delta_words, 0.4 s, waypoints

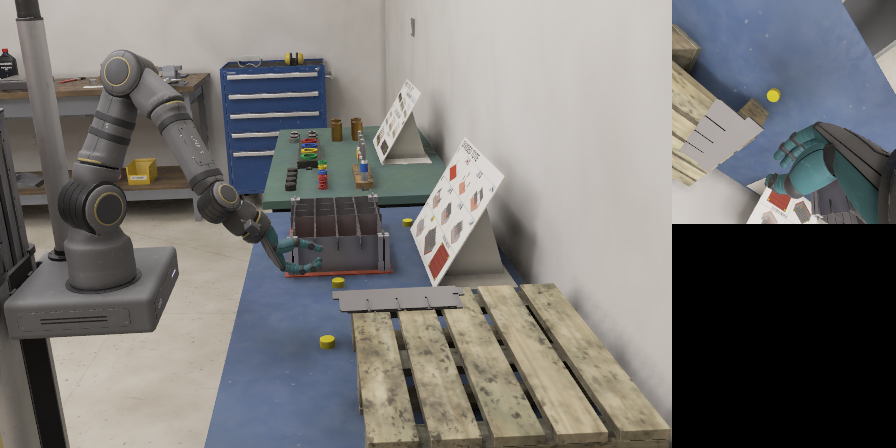R -55 495 1275, 99 8 8, -9 98 18, 18, tips 13 24 105, 20 55 105, 5 54 105. Base. Camera 1444, -1 32 95, 100 3 0

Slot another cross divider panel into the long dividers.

R left 2 down 5 near 46 tipnear 10 cw 3 tipright 5 open 1t500500500i500500500m500500500 B501501500
